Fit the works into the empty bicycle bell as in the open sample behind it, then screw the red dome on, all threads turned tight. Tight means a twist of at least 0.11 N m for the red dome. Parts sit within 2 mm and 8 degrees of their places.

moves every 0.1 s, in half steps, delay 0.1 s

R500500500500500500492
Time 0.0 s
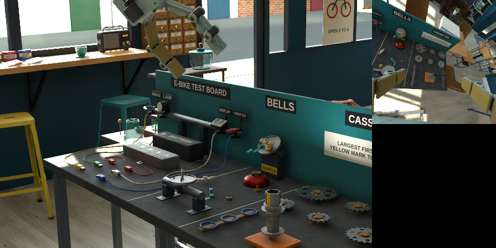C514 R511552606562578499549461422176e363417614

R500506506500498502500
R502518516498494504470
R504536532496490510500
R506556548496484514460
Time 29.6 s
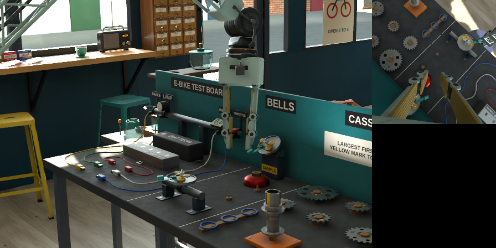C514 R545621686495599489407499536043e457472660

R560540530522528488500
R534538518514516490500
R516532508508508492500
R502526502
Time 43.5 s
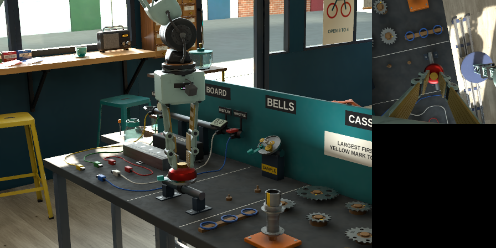C514 R498623654500600500410500457033e430443637

R500500500500418500500
R500500500500418500500
R500500500500418500500
R500500500500418500500
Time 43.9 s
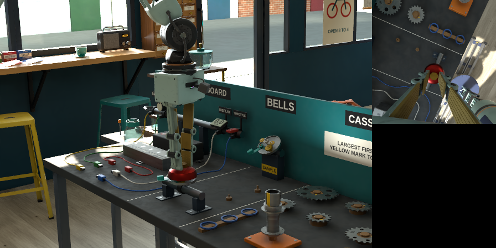C514 R498623654500600500451500413033e430443637

R500500500500418500500
R500500500500434500484
hold
R500502500500512500500
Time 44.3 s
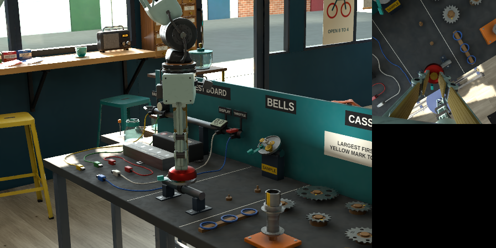C514 R498623654500600500501500400029e430443637

R500500500500550500500
R500500500500574500500
R500500500500584500500
R500500500500584500500
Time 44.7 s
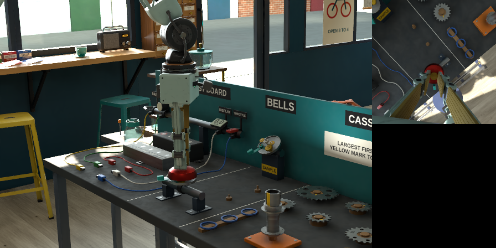C514 R498623654500600500463500407025e430443637

R500500500500582500500
R500500500500582500500
R500500500500582500500
R500500500500582500500
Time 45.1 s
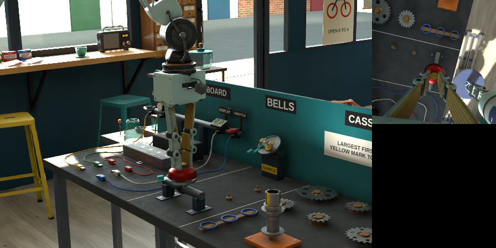C514 R498623654500600500416500446025e430443637

R500500500500582500500
R500500500500582500500
R500500498500582500500
R500500498500582500500
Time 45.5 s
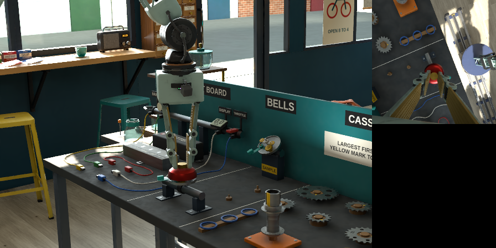C514 R498623654500600500400500505025e430443637

R500500500500582500500
R500500500500582500500
R500500500500582500500
R500500498500582500500
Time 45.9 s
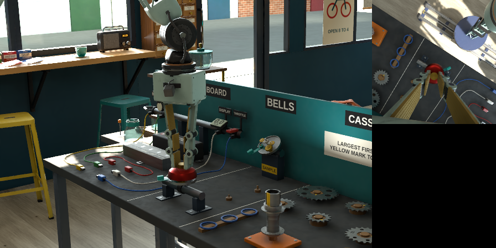C514 R498623654500600500421500561025e430443637

R500500500500582500500
R500500500500582500500
R500500500500584500500
R500500500500582500500
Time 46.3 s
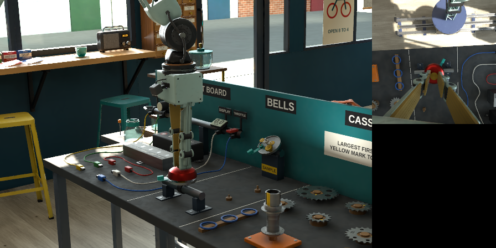C514 R498623654500600500471500596025e430443637

R500500500500582500500
R500500500500582500500
R500500500500582500500
R500500500500582500500
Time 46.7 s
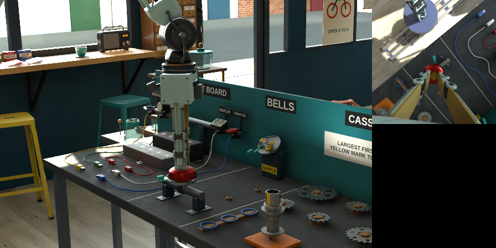C514 R498623654500600500532500595025e430443637

R500500500500582500500
R500500500500582500500
R500500500500582500500
R500500500500582500500
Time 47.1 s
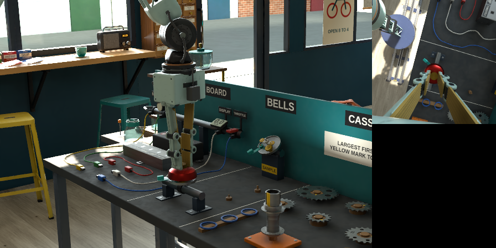C514 R498623653500600500581500559025e430443637

R500500500500582500500
R500500500500582500500
R500500500500584500500
R500500500500582500500
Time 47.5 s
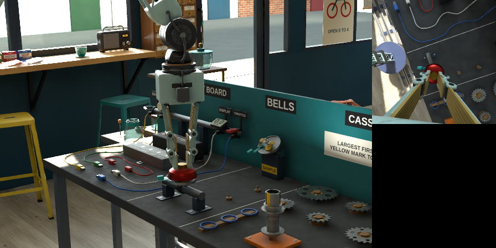C514 R498623653500600500600500501025e430443637

R500500500500582500500
R500500500500582500500
R500500500500582500500
R500500500500582500500
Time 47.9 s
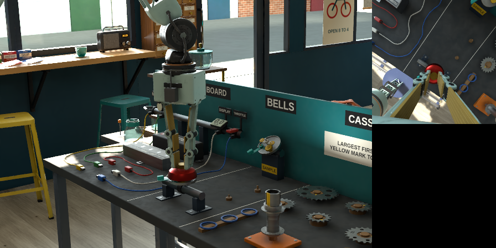C514 R498623653500600500582500443025e430443637

R500500500500582500500
R500500500500562500500
R500500500500528500500
hold
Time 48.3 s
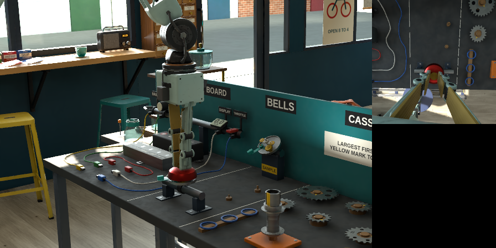C514 R498623654500600500545500410025e430443637

hold
R500500500500494500510
R500500500500484500507
R500500500500458500500
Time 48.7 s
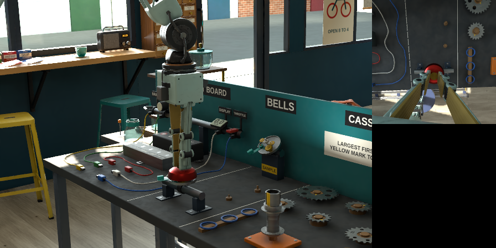C514 R498623654500600500547500412027e430443637

R500500500500432500500
R500500500500418500500
R500500500500418500500
R500500500500418500500
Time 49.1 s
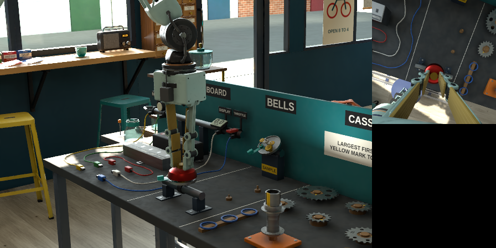C514 R498623654500600500584500445033e430443637

R500500500500418500500
R500500500500418500500
R500500500500418500500
R500500500500416500500
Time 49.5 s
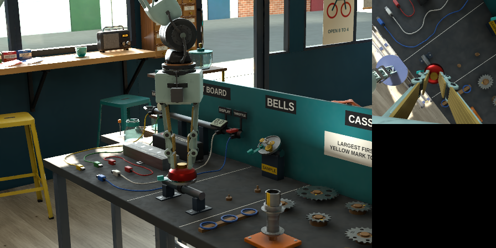C514 R498623654500600500600500503033e430443637

R500500500500418500500
R500500500500418500500
R500500500500418500500
R500500500500418500500
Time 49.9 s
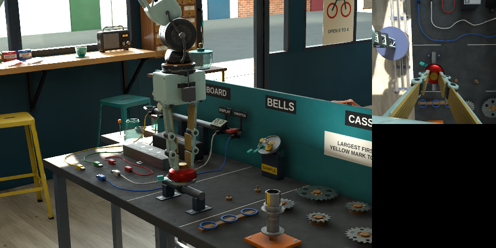C514 R498623654500600500575500567033e430443637

R500500500500418500500
R500500500500418500500
R500500500500418500500
R500500500500418500500
